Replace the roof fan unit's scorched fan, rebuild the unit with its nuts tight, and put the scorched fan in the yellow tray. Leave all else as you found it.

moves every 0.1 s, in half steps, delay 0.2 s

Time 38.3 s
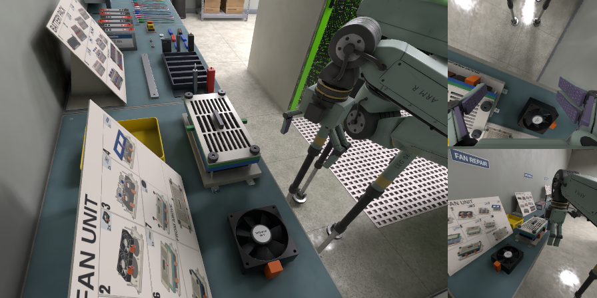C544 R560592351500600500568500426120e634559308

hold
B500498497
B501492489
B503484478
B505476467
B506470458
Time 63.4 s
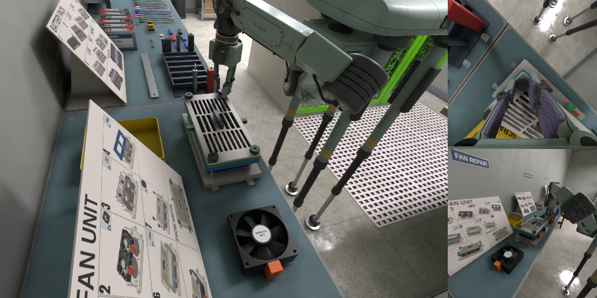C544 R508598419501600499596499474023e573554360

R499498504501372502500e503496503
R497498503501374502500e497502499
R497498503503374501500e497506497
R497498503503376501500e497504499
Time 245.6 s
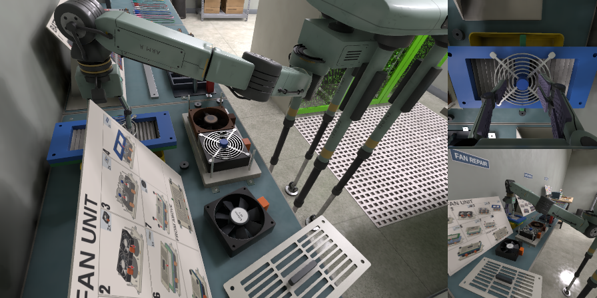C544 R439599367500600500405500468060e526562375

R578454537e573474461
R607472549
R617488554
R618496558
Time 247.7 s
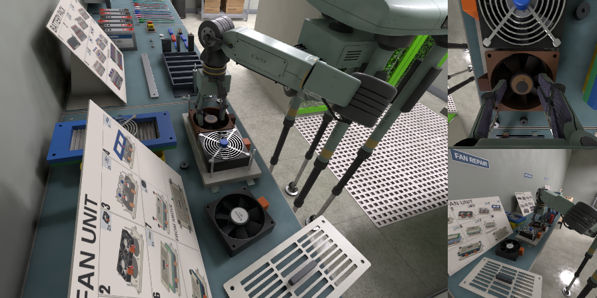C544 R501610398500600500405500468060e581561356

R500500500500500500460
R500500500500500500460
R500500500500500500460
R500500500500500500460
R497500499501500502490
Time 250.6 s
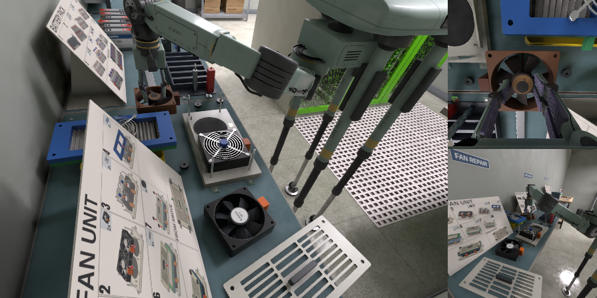C544 R454609414500600500406500467044e533560371

R502520499
hold
hold
hold
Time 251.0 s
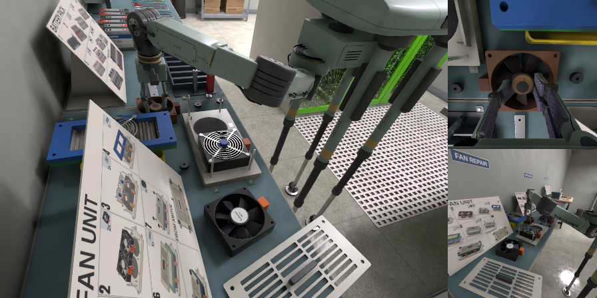C544 R454615414500600500406500467044e533562370

hold
R500500500500500500515
hold
hold
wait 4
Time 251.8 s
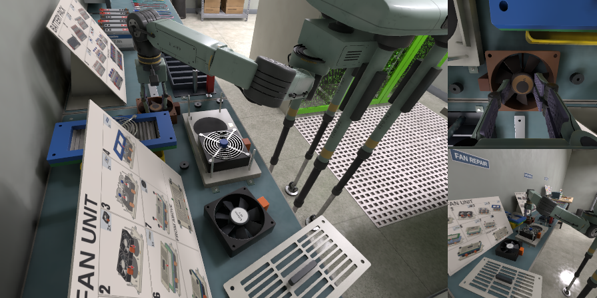C544 R454615414500600500406500467049e533562370

hold
R501486497
R503460497
R514434479500496500500
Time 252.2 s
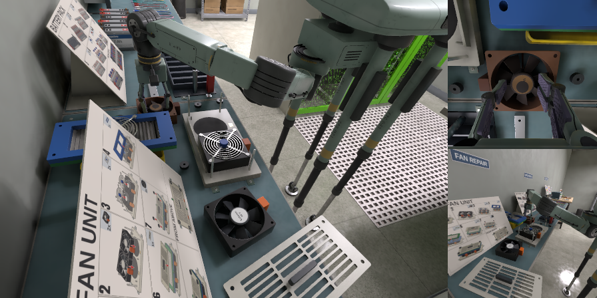C544 R454615414500600500406500467059e533562370

R534424451500494500500e544474486
R554432421500492500500
R567452404500492500500
R573474396500492500500
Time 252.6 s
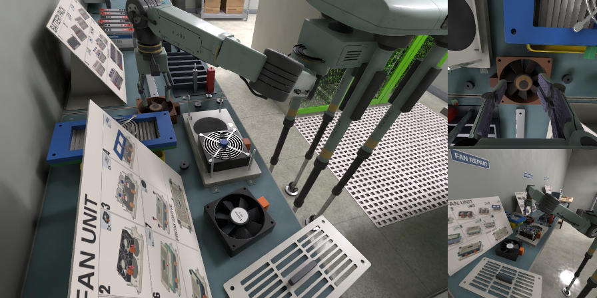C544 R459602407500600500407500464059e541557367

R576486391499494498500
R577494390499494498500e592512467
R577498388499492498500e592516472
R574500393500492500500e585522476
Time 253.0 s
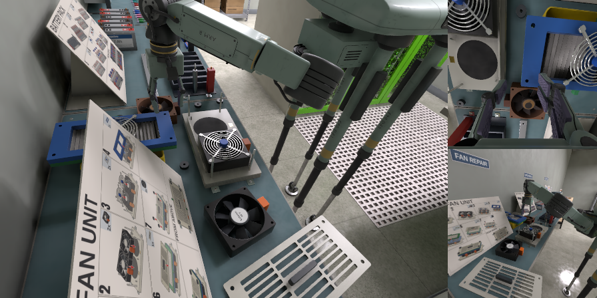C544 R474596386500600500409500459059e561557360

R577500390499492498500e583518483
R576500393499492498500
R576502391499492498500
R575502389500492500500
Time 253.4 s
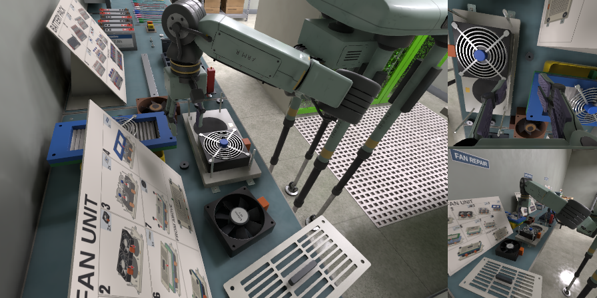C544 R490596364500600500411500454059e578561356

R577500388500492500500
R576502391499492498500
R576508391497492499500
R572520398497494499500
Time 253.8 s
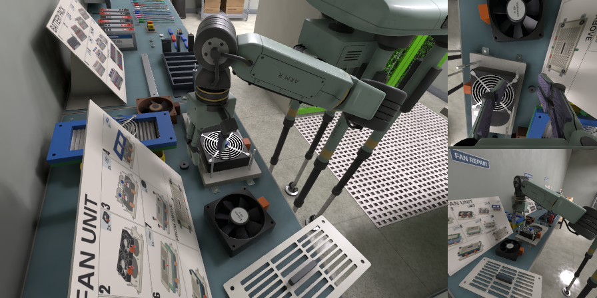C544 R505596341499600501414500449059e591564356

R563532410500494500500e538504506
R547542432500494500500e529504505
R531548454497494499500
R514544479
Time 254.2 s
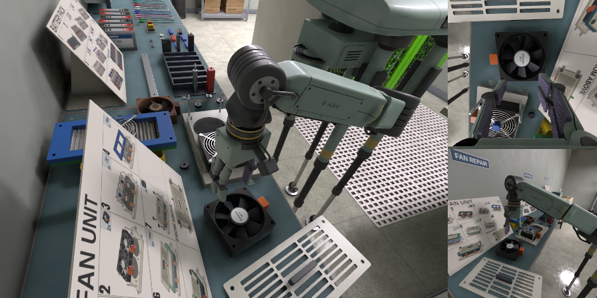C544 R519601321500600501416500445059e599565357

R506534492
R502520499
R500508500
hold
